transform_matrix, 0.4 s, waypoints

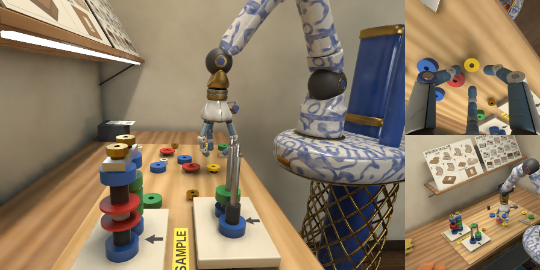R 433 -25 83, 0 0 -100, 8 100 0, 49, tips 0 -33 147, 28 16 146, -28 16 147. Base. Camera 713 600 300, -35 -91 -25, -94 35 4
matrix: -0.997 0.078 0.002 0.433 0.078 0.997 0.003 -0.025 -0.002 0.003 -1.000 0.083; gripper: 0.049; thumb: 0.000 -0.033 0.147; index: 0.028 0.016 0.146; middle: -0.028 0.016 0.147
base: 0.000 0.000 0.000

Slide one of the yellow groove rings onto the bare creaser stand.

matrix: -0.997 0.074 0.006 0.432 0.074 0.997 -0.004 -0.029 -0.006 -0.004 -1.000 0.051; thumb: 0.000 -0.031 0.147; middle: -0.027 0.015 0.147
